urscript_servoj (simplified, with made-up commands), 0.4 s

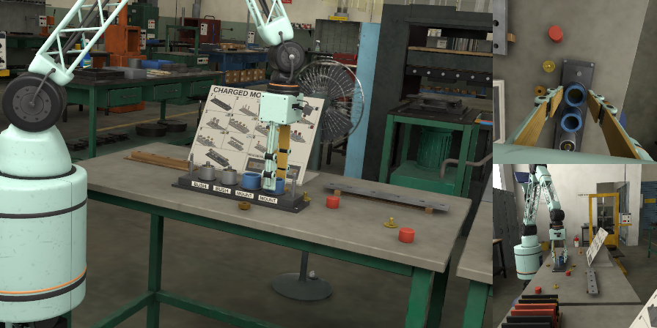R joints 52 30 121 0 29 -141, 423 -497 72, 0 0 -100, -100 -1 0, 64. Torso joints 83. Base. Camera -1044 -1097 481, 88 42 -23, 44 -89 8
servoj([0.8996, 0.5264, 2.1087, -0.0087, 0.5037, -2.4693])
rq_move(162)
set_torso([0.083])
set_base([0.000, 0.000, 0.0000])

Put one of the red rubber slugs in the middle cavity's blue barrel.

servoj([0.9122, 0.4887, 2.0703, -0.0074, 0.5803, -2.4833])
